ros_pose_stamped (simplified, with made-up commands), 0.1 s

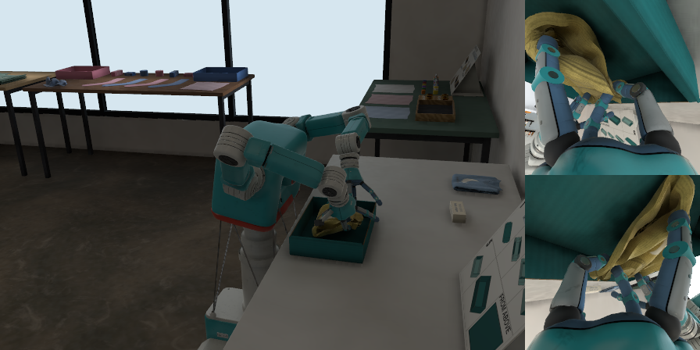R 429 -341 64, 11 55 -83, -15 83 53, 5, tips 0 -14 124, 86 0 116, 0 4 124, -86 0 116. L 424 -237 68, 19 -53 -82, 4 84 -54, 3, tips 0 9 124, 85 0 117, 0 -8 123, -86 0 116. Base. Camera 699 -1791 781, -33 88 -35, 94 34 -4
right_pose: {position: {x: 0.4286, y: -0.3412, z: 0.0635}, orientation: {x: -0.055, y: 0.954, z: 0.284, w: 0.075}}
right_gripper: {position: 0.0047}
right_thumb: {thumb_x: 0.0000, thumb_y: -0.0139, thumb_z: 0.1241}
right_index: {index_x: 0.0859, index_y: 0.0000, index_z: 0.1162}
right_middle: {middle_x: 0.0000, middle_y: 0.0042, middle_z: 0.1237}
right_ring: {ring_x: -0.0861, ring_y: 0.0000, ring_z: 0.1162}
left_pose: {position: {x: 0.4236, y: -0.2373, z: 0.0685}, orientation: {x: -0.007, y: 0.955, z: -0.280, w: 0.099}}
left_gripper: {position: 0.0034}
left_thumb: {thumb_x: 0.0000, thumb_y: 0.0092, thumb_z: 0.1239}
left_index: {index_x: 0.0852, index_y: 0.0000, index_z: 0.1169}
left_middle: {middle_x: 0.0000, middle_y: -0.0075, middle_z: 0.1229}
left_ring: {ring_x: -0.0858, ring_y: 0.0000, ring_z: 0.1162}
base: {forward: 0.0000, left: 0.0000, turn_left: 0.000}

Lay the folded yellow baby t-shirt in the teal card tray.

right_pose: {position: {x: 0.4286, y: -0.3446, z: 0.0642}, orientation: {x: -0.056, y: 0.956, z: 0.278, w: 0.075}}
right_gripper: {position: 0.0000}
right_thumb: {thumb_x: 0.0000, thumb_y: -0.0082, thumb_z: 0.1212}
right_index: {index_x: 0.0874, index_y: 0.0000, index_z: 0.1156}
right_middle: {middle_x: 0.0000, middle_y: -0.0022, middle_z: 0.1203}
right_ring: {ring_x: -0.0871, ring_y: 0.0000, ring_z: 0.1153}
left_pose: {position: {x: 0.4231, y: -0.2347, z: 0.0684}, orientation: {x: -0.006, y: 0.957, z: -0.274, w: 0.097}}
left_gripper: {position: 0.0000}
left_thumb: {thumb_x: 0.0000, thumb_y: 0.0037, thumb_z: 0.1208}
left_index: {index_x: 0.0874, index_y: 0.0000, index_z: 0.1150}
left_middle: {middle_x: 0.0000, middle_y: -0.0021, middle_z: 0.1210}
left_ring: {ring_x: -0.0870, ring_y: 0.0000, ring_z: 0.1157}
